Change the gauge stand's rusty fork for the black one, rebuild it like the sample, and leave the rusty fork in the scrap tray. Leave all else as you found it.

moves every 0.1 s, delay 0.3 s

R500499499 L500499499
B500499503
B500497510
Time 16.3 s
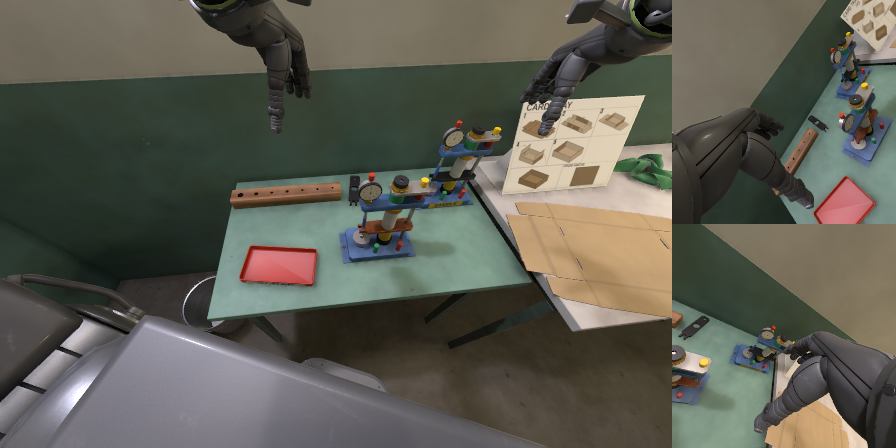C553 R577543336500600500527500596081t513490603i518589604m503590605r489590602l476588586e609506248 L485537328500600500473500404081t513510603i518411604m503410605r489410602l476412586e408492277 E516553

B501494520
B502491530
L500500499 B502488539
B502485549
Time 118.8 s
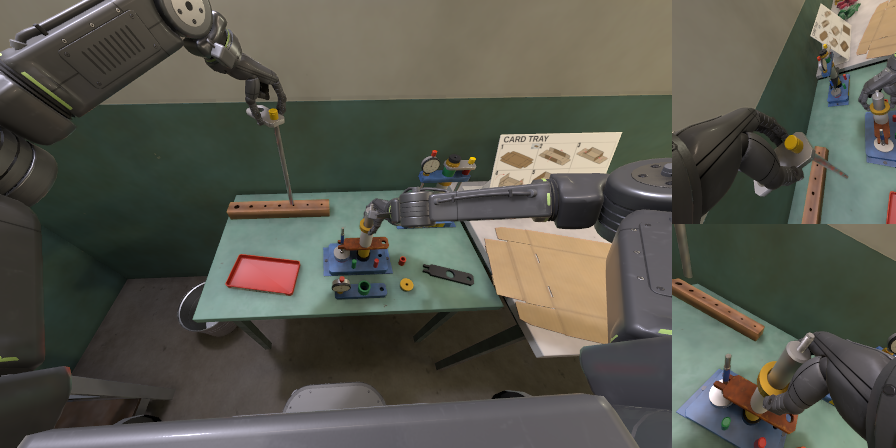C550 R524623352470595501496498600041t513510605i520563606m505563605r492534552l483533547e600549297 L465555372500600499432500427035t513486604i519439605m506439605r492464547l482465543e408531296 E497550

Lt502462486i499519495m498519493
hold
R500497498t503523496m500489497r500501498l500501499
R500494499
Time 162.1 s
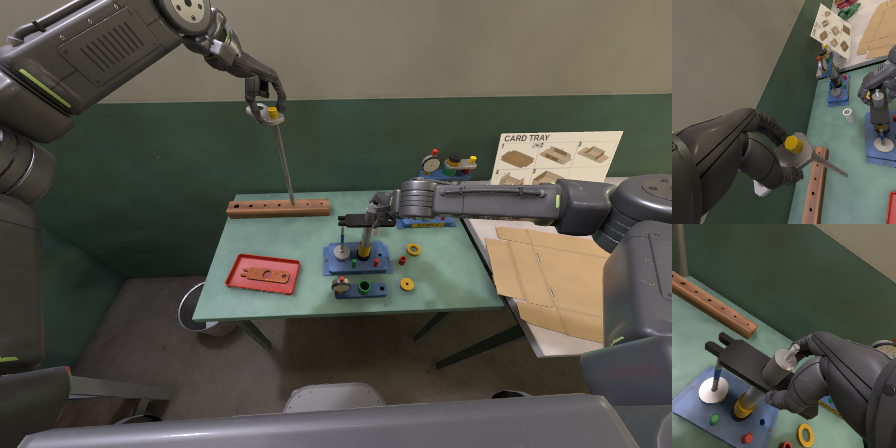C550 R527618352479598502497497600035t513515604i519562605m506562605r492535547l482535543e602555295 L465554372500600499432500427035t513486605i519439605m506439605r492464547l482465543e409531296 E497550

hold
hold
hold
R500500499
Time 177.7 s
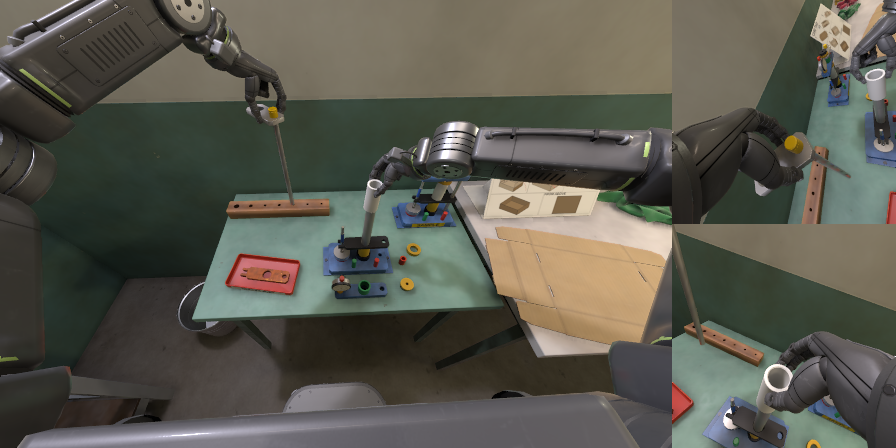C550 R524588353458591500497498600030t513513605i520556605m505555605r491536547l482535543e607536289 L465554372500600499432500427035t513486605i520439605m505439605r492464547l482465543e409531296 E497550

hold
hold
Lt505461485m499519492
Rt501523495
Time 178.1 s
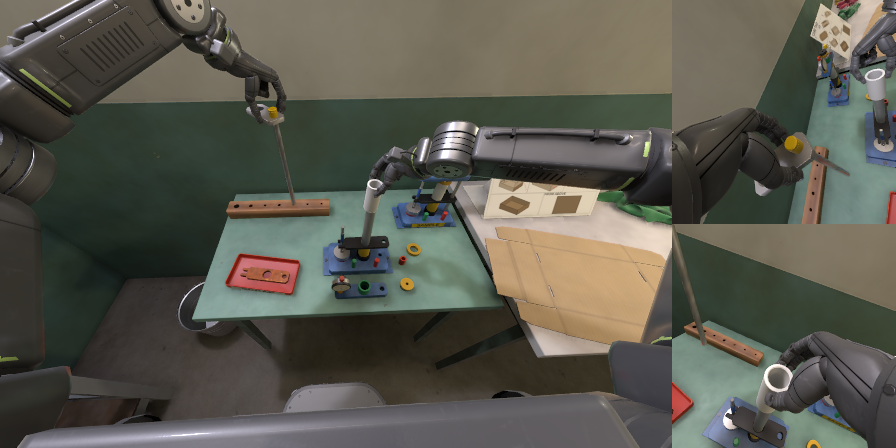C550 R524588353458591500497498600030t513513605i520556605m505555605r491536547l482535543e607536289 L465554372500600499432500427035t513486605i520439605m505439605r492464547l482465543e409531296 E497550

hold
R500500498
R500500498500500499500
R500501498500500498500
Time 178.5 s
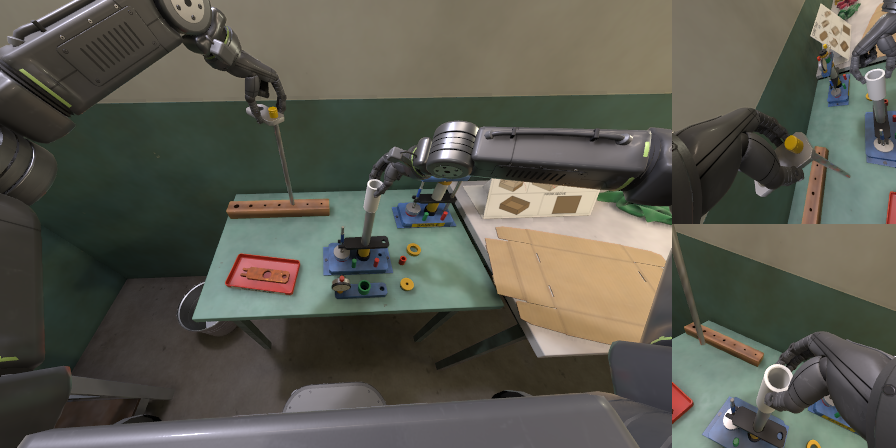C550 R524588353458591500497498600030t512513605i520556605m505556605r491536547l482535543e607536289 L465554372500600499432500427035t514486605i520439605m505439605r492464547l482465543e409531296 E497550

R500501498501500497500
R500503498
R500506498
R500510498500500499500
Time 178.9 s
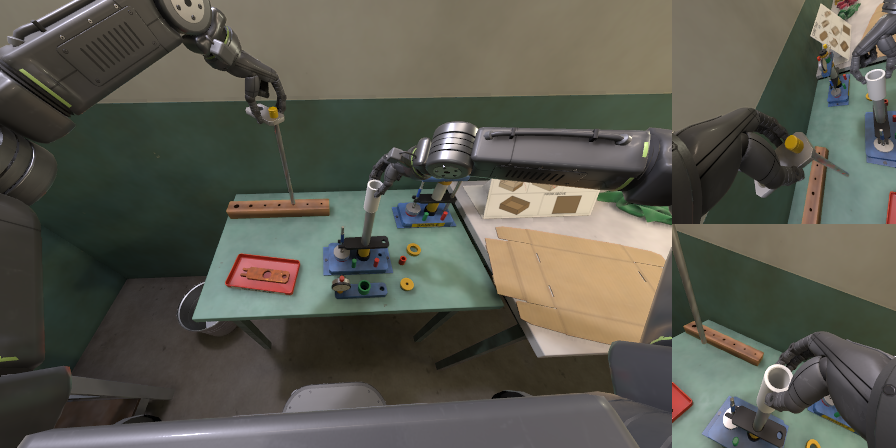C550 R524588353459591500497498600030t512513605i520556605m505556605r491536547l482535543e607536289 L465554372500600499432500427035t514486605i520439605m505439605r492464547l482465543e409531296 E497550

R500515498
R500523498
R499531498e496513507 Lt502461485m500518492
R500538498e495517508
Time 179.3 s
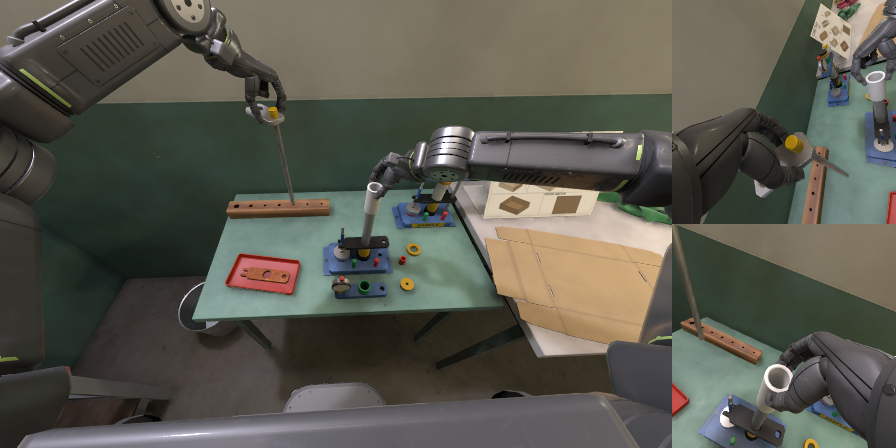C550 R524591353460592501497498600030t512513605i520556605m505556605r491536547l482535543e606538290 L465554372500600499432500427035t514486605i520439605m505439605r492464547l482465543e409531296 E497550

R500543499e494520509
R500545499e495524508
R500545498e494526508
R500544498e494526508
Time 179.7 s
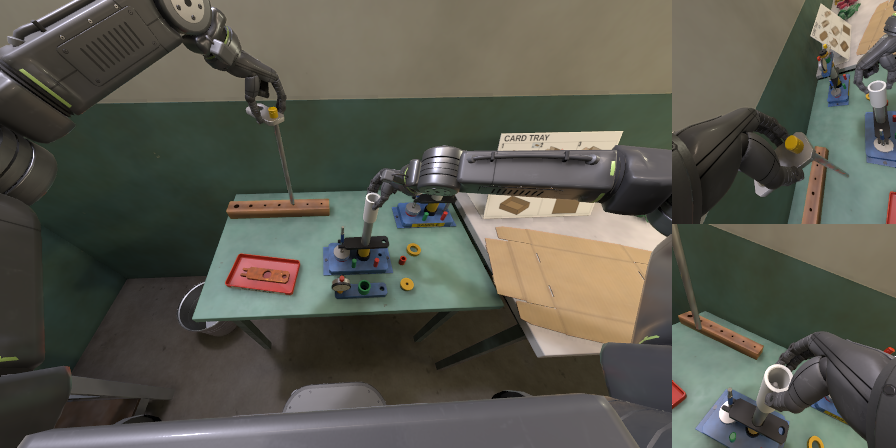C550 R524602353461592500497498600030t512513605i520556605m505556605r491536547l482535543e605543292 L465554372500600499432500427035t513486605i520439605m506439605r492464547l482465543e409531296 E497550

R500539498e493525506
R500532498e494520505
R500523498e496515503
R500514498e496509503
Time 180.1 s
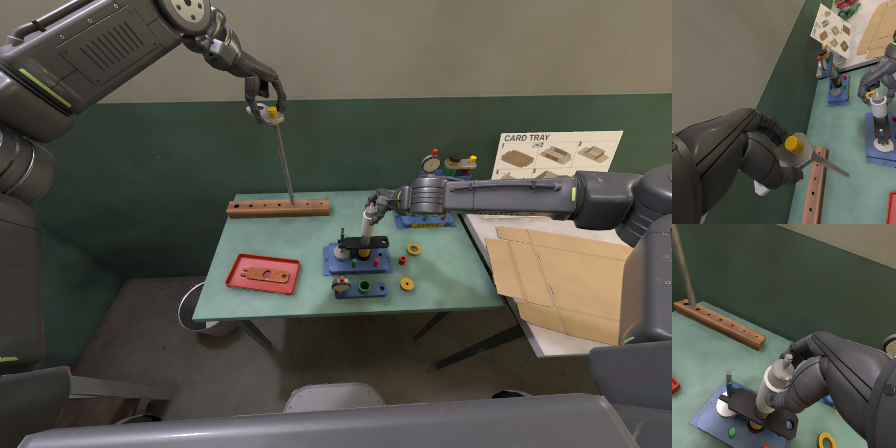C550 R524619353461592500497498600030t512513605i520556605m505556605r491536547l482535543e603551294 L465554372500600499432500427035t513486605i520439605m506439605r492464547l482465543e409531296 E497550

R500508498
R500503499
R500501499
hold
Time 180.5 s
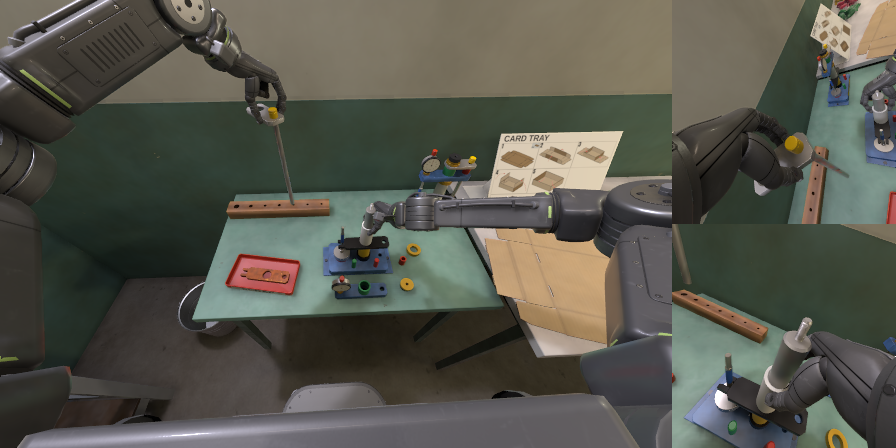C550 R524626353461592501497498600030t512513605i520556605m505556605r491536547l482535543e603556295 L465554372500600499432500427035t513486605i520439605m506439605r492464547l482465543e409531296 E497550

hold
Rt501520496i499492498m500489495
Rt500508499i499497499m500495498
Rt500499500i500501500m500501500 Lt505461485
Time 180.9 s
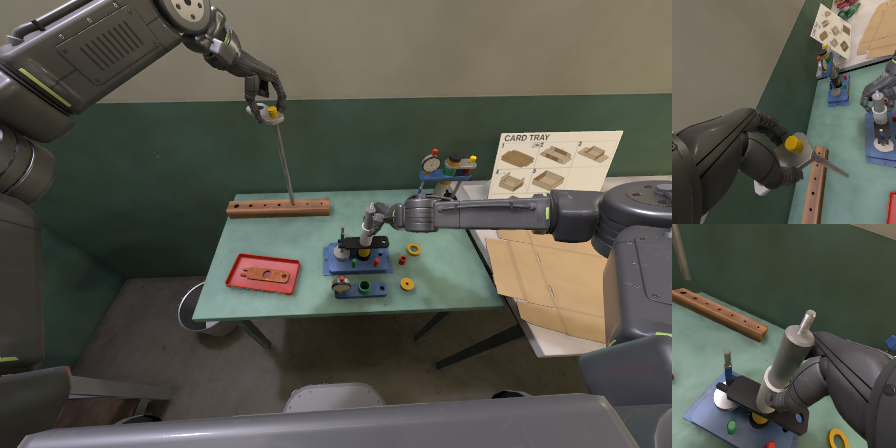C550 R524626353461592501497498600030t512513605i520556605m505556605r491536547l482535543e602556295 L465554372500600499432500427035t513486605i520439605m506439605r492464547l482465543e409531296 E497550

Rt500499500i500501500
Rt500499500i500502500m500502500
R500500498t500498500i500502500m500502500
Rt500496500i500505500m500505500
